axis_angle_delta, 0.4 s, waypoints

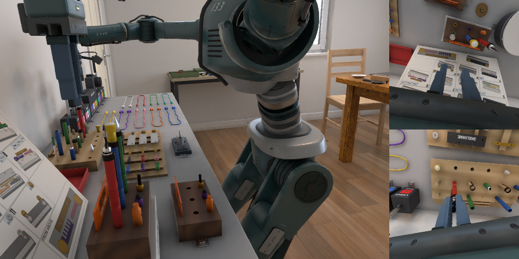R 563 -208 164, -1 -1 -100, -42 91 0, 9. L 381 356 291, 1 -1 -100, -9 100 -1, 27. Base. Camera 232 785 354, -6 -95 -30, -100 7 -5

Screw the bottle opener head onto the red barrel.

right position: 0.0 -0.1 -0.4; rotation: -0.02 -0.01 -1.00 16.1; gripper: 0.0
left position: 0.0 0.0 0.0
base: 0.0 0.0 0.0
